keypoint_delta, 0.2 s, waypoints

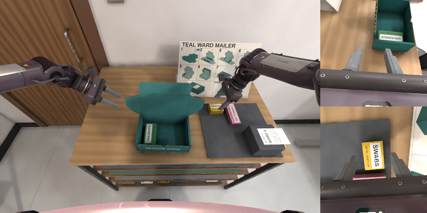R 305 605 486, -29 96 0, -3 -1 100, 68. L -189 508 416, 77 64 -2, -3 0 -100, 44. Base. Head 0 53. Camera 687, 0 80 60, 100 0 0

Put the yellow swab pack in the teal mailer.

R499519500 L500500500499500500499500500 B500500500 E499499
